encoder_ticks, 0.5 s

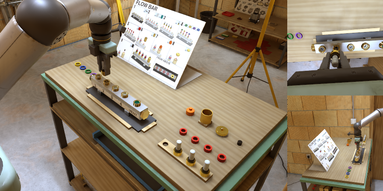R joints 37 44 69 97 -44 70 -139, 556 76 153, 0 0 -100, 3 -100 0, 27. Torso joints 541. Base. Camera 84 -653 668, 55 59 -59, 74 -67 2
2470,2554,2830,3151,1547,2849,461,27,541,0,0,2048

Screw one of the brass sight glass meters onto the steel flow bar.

2401,2603,2838,3140,1498,2850,337,0,541,0,0,2048
